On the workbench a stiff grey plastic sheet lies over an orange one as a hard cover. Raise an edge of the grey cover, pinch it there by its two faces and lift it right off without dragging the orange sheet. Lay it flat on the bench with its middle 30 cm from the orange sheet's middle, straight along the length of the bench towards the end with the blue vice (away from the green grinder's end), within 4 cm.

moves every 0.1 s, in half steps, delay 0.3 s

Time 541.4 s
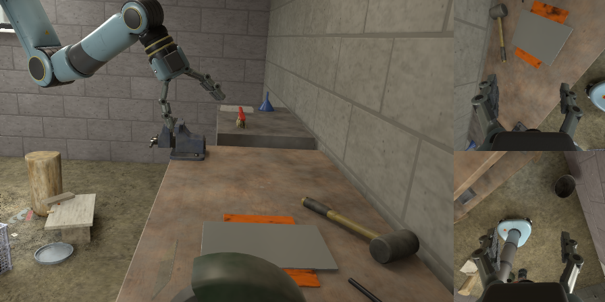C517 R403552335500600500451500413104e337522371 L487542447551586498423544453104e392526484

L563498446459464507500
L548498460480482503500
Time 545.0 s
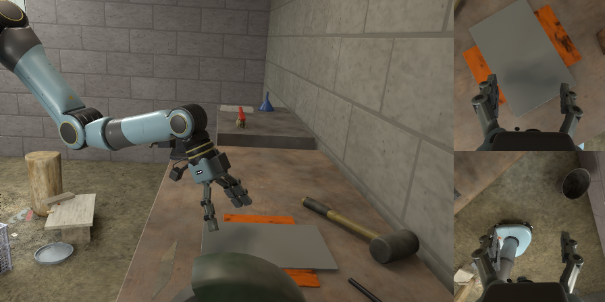C517 R402608335499600501451500413104e336574371 L507596430545587479450505414104e411562476

hold
hold
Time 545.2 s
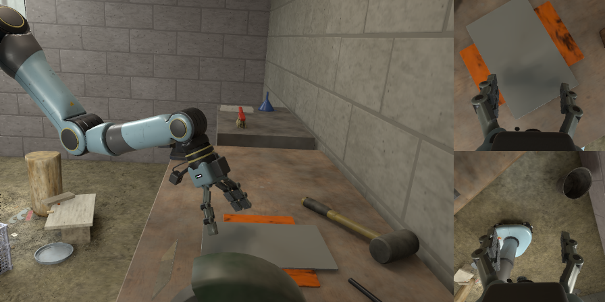C517 R402610335498600501451500413104e337578371 L507597430545587479450505414104e411566476

hold
L499514497
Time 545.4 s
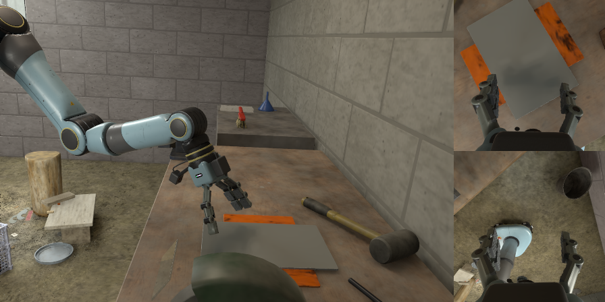C517 R402610335498600501451500413104e337578371 L507597430546586479450505414104e411566477

L498526495
L497538496
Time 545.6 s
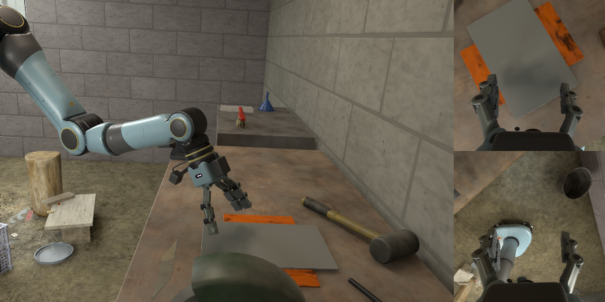C517 R402610335498600501451500413104e337578371 L507597430545587479450505414104e411566477

L500536500500498500500
L499532502
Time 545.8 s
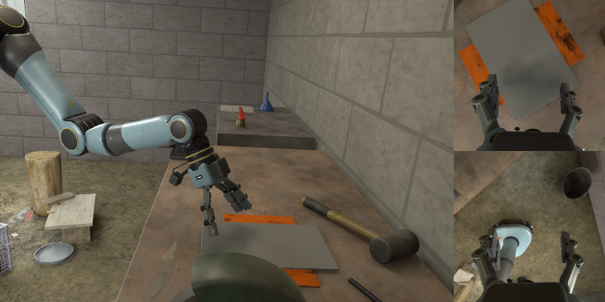C517 R402610335498600501451500413104e337578371 L507598429545587479450505414104e411566476

L499522502
L497514501
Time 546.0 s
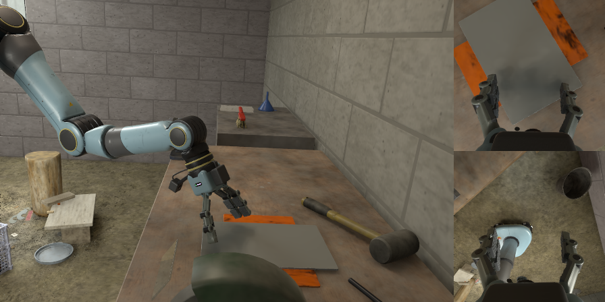C517 R402610335498600501451500413104e337578371 L507602429545587479450505414104e411567476

hold
hold
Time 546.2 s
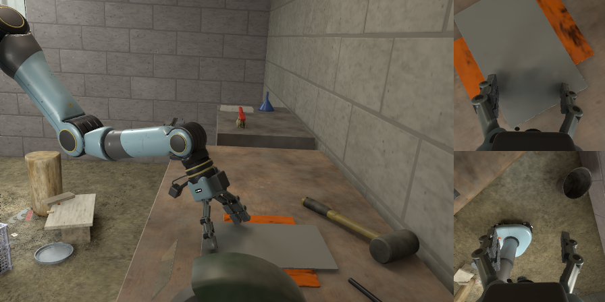C517 R402610335498600501451500413104e337578371 L507605429545587479450505413104e410567476

L489512503501500498500
L475514507501500494500
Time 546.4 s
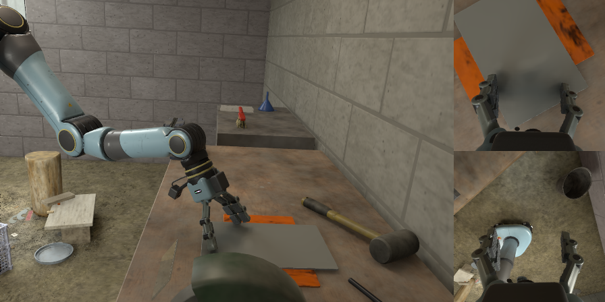C517 R402610335498600501451500413104e337578371 L507605429546586479451505413104e410567476

L453516515500500491500
L435516518500502491500
L426516521
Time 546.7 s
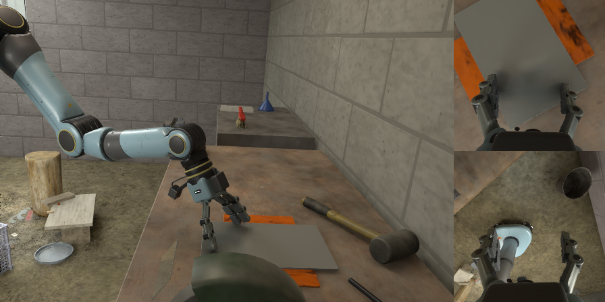C517 R402610335498600501451500413104e337578371 L507605429547586479451505413104e409568476

L426516521498500499500
L428516522
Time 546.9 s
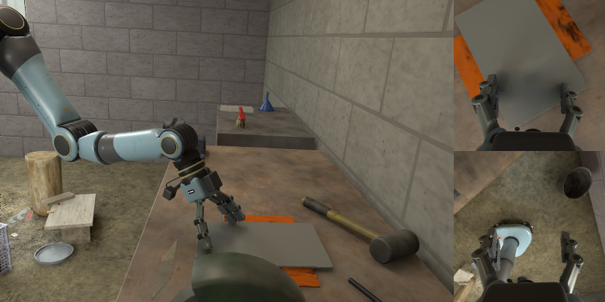C517 R402610335498600501451500413104e337578371 L503605430550584479451507413104e405572478

L426514521500500500500
L426514521500502500500
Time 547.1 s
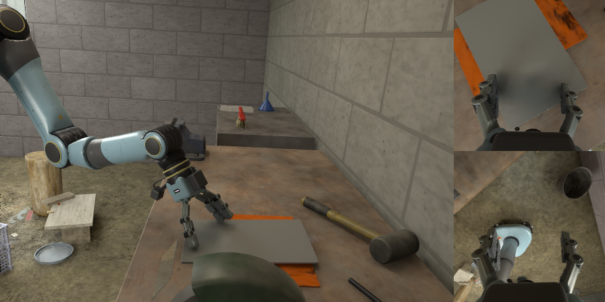C517 R402610335498600501451500413104e337578371 L495606432552583478451508413104e397578481

L426514521500502500500
L426514521500502500500
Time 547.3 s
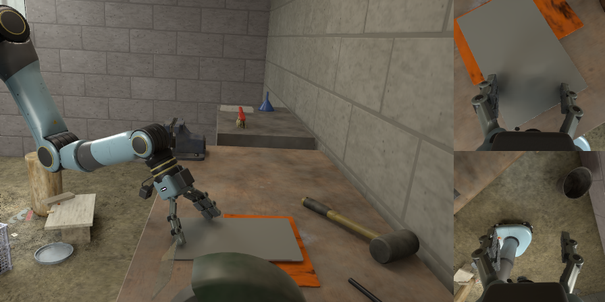C517 R402610335498600501451500413104e337578371 L488606434553582478451508413104e391582484

L427514519498500499500
L437514518
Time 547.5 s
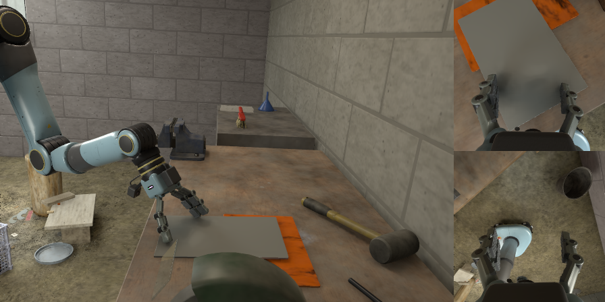C517 R402610335498600501451500413104e337578371 L481606436554581477451508413104e384585486

L450510515501502498500
L464492514506512494500
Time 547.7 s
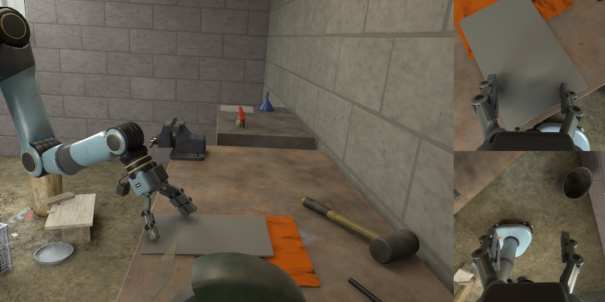C517 R402610335498600501451500413104e337578371 L474606438554580476451507413104e377588488

L471472516511522488490
L462466515518532476488
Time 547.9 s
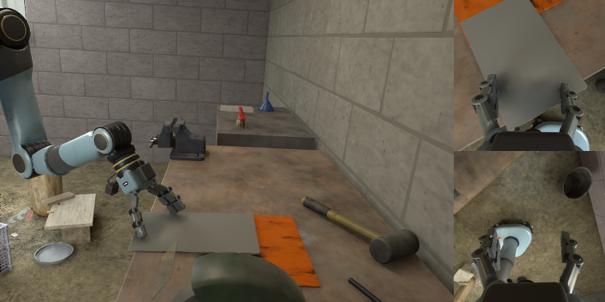C517 R402610335498600501451500413104e337578371 L467606440555580476451507413104e371590490

L445476513523540467476
L440494512527546460500
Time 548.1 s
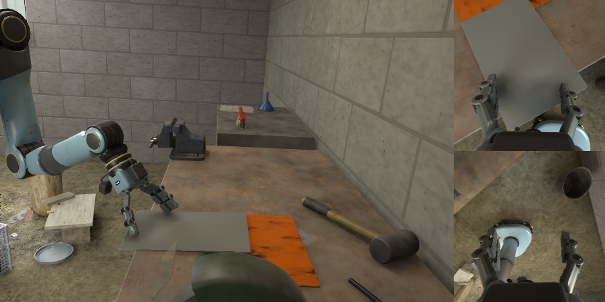C517 R402610335498600501451500413104e337578371 L463606441556579475449509415104e366591491

L447508514532546456476
L461522517534544452500
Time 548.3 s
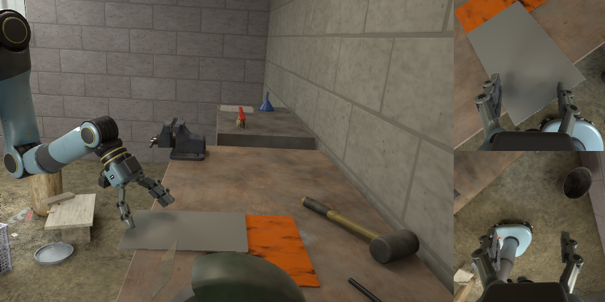C517 R402610335498600501451500413104e337578371 L460602443559576473441518421092e362591493

L472528517536540449480
L487530515537538447500
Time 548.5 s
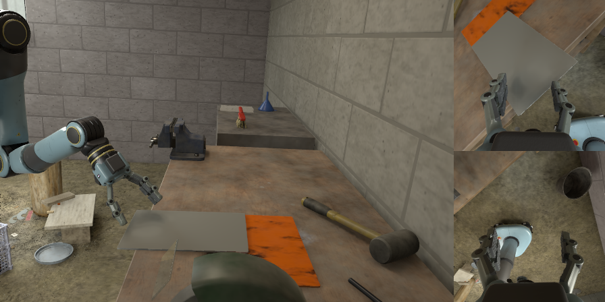C517 R402610335498600501451500413104e337578371 L454601444565570470433534434077e351592495

L497528514537536447491
L507520513538532448500
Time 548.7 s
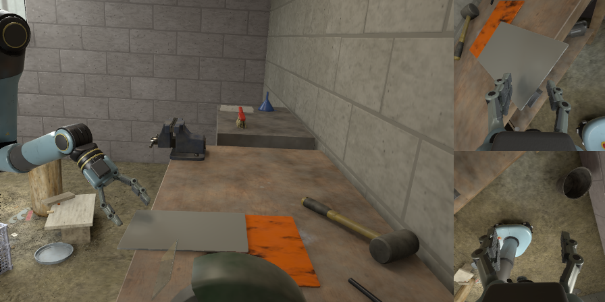C517 R402610335498600501451500413104e337578371 L449603446571563468431552449061e340591498

L515512511537526450500
R500500500 L519504506533520454500
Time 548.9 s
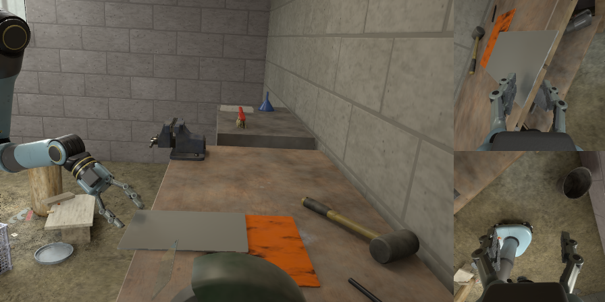C517 R402610335498600501451500413104e337578371 L448606447577553465437570466051e333589502

L523500504527516460500
L521498503521510471500
